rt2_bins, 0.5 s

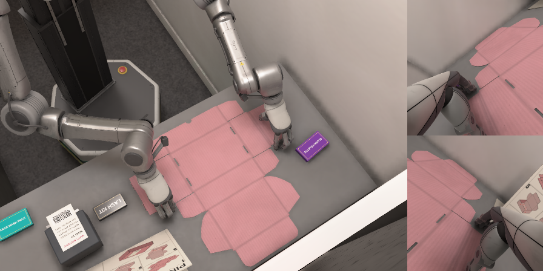R 659 -237 873, -13 3 -99, 96 -26 -13, 104, tips 9 -10 133, 25 112 135, 7 112 135, -11 113 131. L 774 161 868, -5 1 -100, -96 27 5, 98, tips 9 7 133, 24 -105 137, 6 -109 135, -11 -110 131. Base. Camera 951 -451 2170, -23 32 -92, 74 68 5

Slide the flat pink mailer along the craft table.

0 127 129 129 128 128 127 0 128 128 128 128 128 128 128 128 128 128 128 128 127 128 129 128 128 128 7 128 128 128 128 129 128 128 128 128 128 128 128 128 128 128
